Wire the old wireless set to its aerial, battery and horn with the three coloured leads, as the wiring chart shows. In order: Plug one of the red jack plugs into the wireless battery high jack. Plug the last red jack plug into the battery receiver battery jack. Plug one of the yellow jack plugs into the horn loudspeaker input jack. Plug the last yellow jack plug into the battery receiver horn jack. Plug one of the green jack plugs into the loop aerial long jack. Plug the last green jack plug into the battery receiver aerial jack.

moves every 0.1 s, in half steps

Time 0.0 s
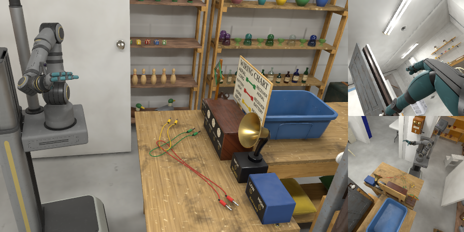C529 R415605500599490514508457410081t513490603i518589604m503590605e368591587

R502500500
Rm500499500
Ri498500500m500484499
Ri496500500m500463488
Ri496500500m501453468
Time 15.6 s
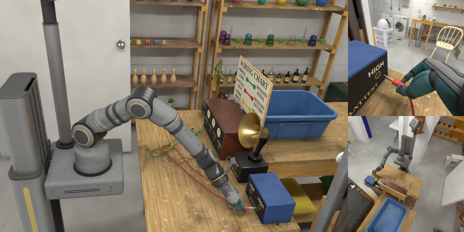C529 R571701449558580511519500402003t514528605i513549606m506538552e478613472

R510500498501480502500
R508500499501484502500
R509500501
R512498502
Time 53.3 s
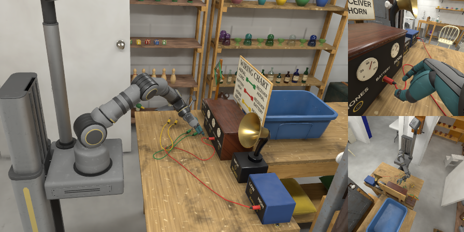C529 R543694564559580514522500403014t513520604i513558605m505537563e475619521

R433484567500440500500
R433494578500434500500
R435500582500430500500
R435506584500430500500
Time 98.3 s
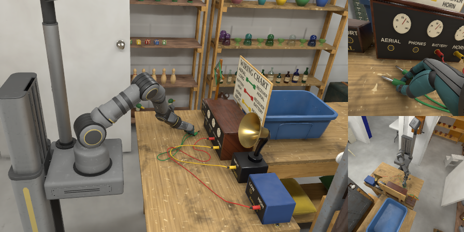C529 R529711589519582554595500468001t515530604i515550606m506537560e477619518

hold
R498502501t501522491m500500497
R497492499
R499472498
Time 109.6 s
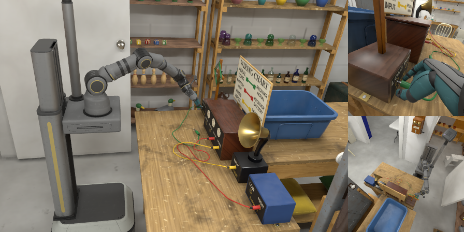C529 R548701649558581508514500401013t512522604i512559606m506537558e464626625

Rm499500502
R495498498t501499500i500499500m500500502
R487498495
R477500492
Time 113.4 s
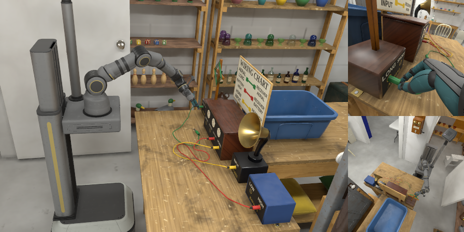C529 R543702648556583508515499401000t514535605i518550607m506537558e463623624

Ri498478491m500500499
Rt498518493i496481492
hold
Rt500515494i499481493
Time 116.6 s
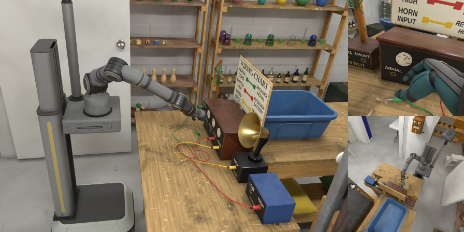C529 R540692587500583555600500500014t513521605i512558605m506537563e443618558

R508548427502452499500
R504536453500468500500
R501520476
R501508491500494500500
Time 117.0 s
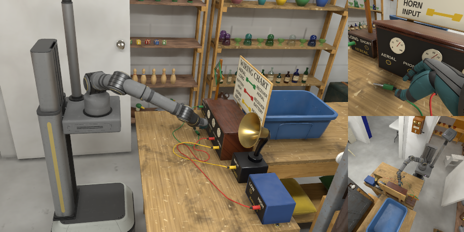C529 R540698579490583555598500518014t513521605i512558605m506537563e447631553

R501502497500498500500
hold
hold
R500504506
R502510514
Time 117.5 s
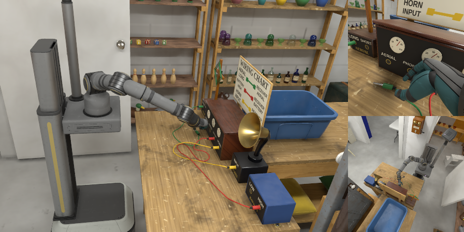C529 R540698579490583555598500519014t513521605i512558605m506537563e447632553

R505522528
R507532538
R508538540500498500500
R507542536
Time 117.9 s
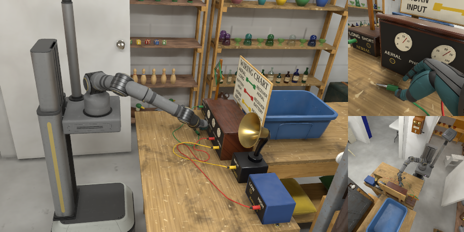C529 R541703584490583555598500519014t513521605i512558605m506537563e449634554

R506540524
R503536516
R500526506
R499518503
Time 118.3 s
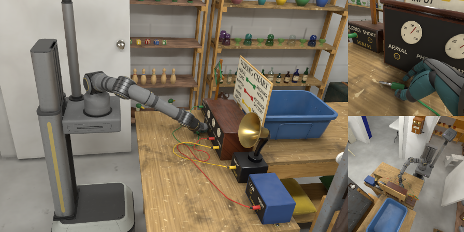C529 R542709588489583554598500520014t513521605i512558605m506537563e451637555

R500510500
hold
hold
hold
R501502502t499505500i500497501
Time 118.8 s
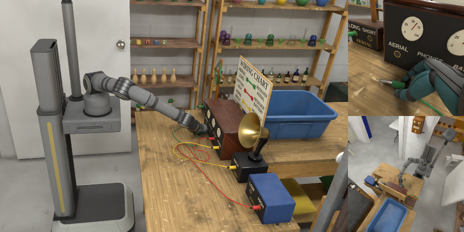C529 R542711588489583554598500520014t513521605i512558605m506537563e452638555

R501504502
Rt499506500i500496500
R501506502t500506500i501493500
R499508503t499505500
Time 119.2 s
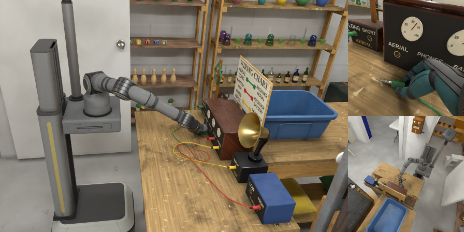C529 R542711588490583554598499519006t514526605i513553606m506537563e452638555

R499510503t499506500i501494500
Rt499506499i501493499
Rt499506498i501493498
Rt500514495i502486495m500500498
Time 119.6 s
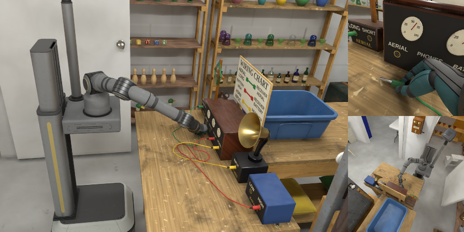C529 R542711587490583555598499519003t515527605i514550606m506537563e452638555

Rt500522491i503478491m500500497
Rt501525489i504477489
Rm500500497
R499504503m500500497
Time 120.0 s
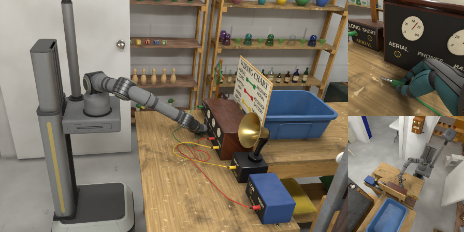C529 R542711588490583555598499520001t515529605i514549606m506537559e452639555

R498498501t501523490
R493484499m500500497
R483464496
R477446497500508500500t501520492i504480491m500500497
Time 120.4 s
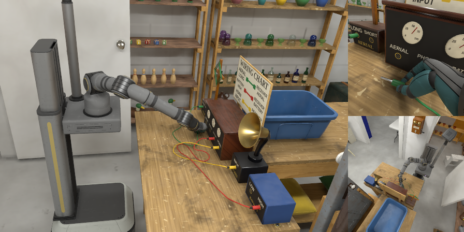C529 R540708587490583554598500519001t514529605i513549605m506537556e450636554

R473440498501516502500t500514495i503486495
R473450503501530502500t500511496i502489496m500500498
R477466507501544502500m500501498
R481482512500556500500t500513496i501487495
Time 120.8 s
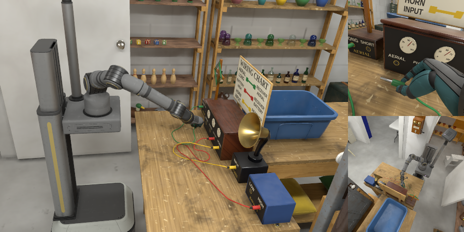C529 R536700588500583556600500500002t514529604i513550606m506538553e443625554

R485490515500562500500
R485494515500566500500t500515495i502485495
R485496515500566500500t501518493i503483493
R483498516500566500500t501520492i503481492
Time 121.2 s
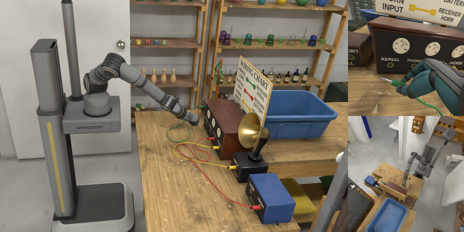C529 R534699591520583552593500463002t514529605i513550606m506538553e440614559

R485498517498566501500t502522491i504479490
R485498517498566501500t502523490i502477489
R487496516498566501500t506522491i497477489e520460578
R487498516500566500500t509522491i501477489
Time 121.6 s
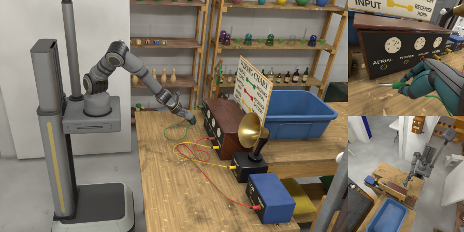C529 R533698593537583542575500434001t509530604i514549606m506538553e442605572

R487498516498566501500
R486500519498566501500
R487500521498566501500
R491504521499562503500
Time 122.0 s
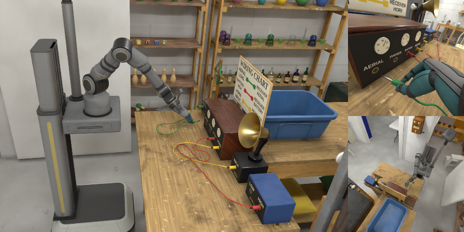C529 R531698595551583523541500409001t516529605i513549606m506538553e446604581

R500506520501556502500
R512508519501544502500
R527512517500528500500t500520492i504481492
R535514511498514501500t499513495i502487495
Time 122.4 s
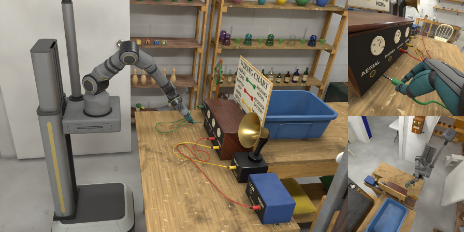C529 R533699598555583510518500402001t517529605i513549606m506538553e453608586

R534512508t498511496i502489496
R523508503
hold
hold
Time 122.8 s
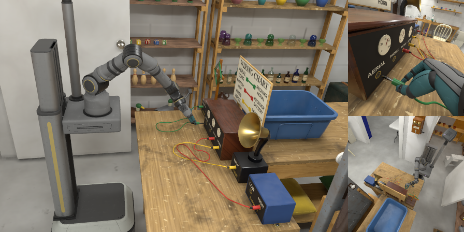C529 R537701598555583509516500401002t515529604i513550606m506538553e457611586

R503500501
hold
hold
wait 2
R501500497501498497500
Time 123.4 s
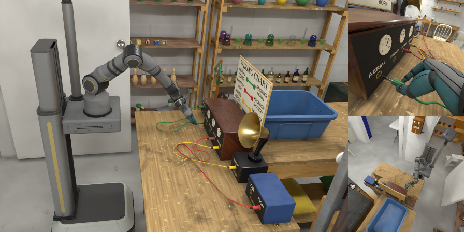C529 R537701598555583509516500401002t515529604i513550606m506538553e457612587

R504500498500496496500
R506500500
R511500500
R513498501502498499500
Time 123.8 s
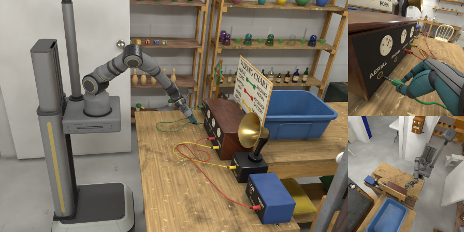C529 R538701598556582510518499402002t515529604i513550606m506538553e457612586

R513498501
R514498503t499510497
R514500503500500500500
R512500502
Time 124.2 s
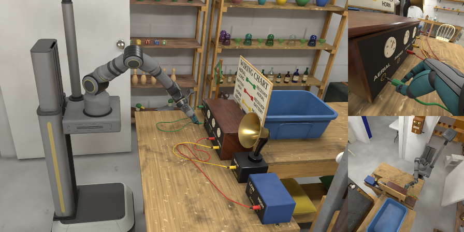C529 R540701599556582511519500402002t515529605i513550606m506538553e458613586

hold
hold
hold
R505500502t499513496i502487495
